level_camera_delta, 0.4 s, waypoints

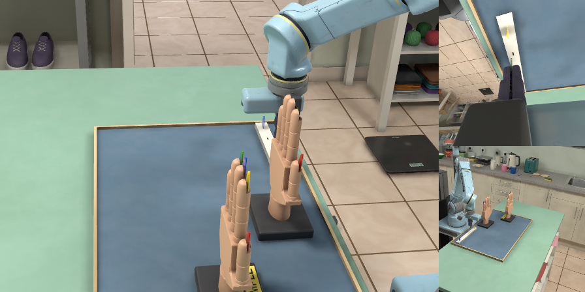R 142 608 1077, 0 100 -1, -99 0 -15, 1. Camera 688, 2 51 86, 100 -5 0

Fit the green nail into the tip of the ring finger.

R527367417500499500499
